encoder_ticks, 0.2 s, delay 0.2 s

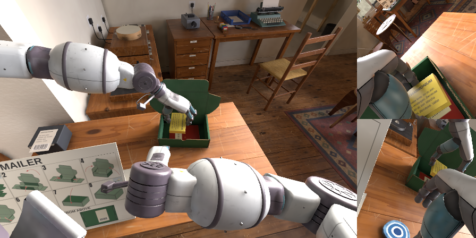R joints 77 8 -93 133 17 -110 85, 355 204 896, 2 0 -100, 92 38 2, 83, tips 21 6 154, 30 109 155, 6 109 155. L joints 113 72 -111 119 -92 34 156, 595 259 902, 11 3 -99, -42 91 -2, 64, tips 21 -15 153, 30 -98 154, 6 -99 155. Torso joints 477. Base. Head 29 49. Camera 187 37 1437, 58 32 -75, 48 -88 0
2924,2136,988,3563,2244,802,3015,83,21,6,154,30,109,155,6,109,155,3330,2869,790,3405,997,2434,3825,64,21,-15,153,30,-98,154,6,-99,155,477,0,0,2048,2373,2600

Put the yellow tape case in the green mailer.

2924,2136,989,3563,2244,802,3015,83,21,7,154,30,109,155,6,109,155,3322,2831,800,3387,976,2427,3859,49,22,-34,151,30,-87,153,6,-92,153,477,0,0,2048,2371,2598
